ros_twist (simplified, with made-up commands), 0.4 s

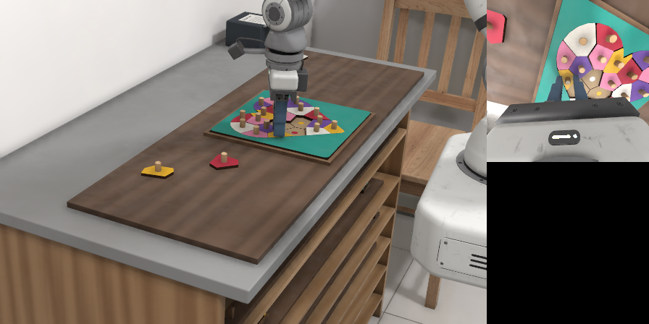R 482 -123 37, 0 0 -100, 40 -92 1, 21. Camera 41 1165 617, 33 -84 -44, -92 -39 4

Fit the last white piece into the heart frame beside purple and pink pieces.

twist: {linear: {x: 0.002, y: -0.012, z: 0.059}, angular: {x: 0.00, y: 0.00, z: -0.04}}
gripper: {position: 0.021}
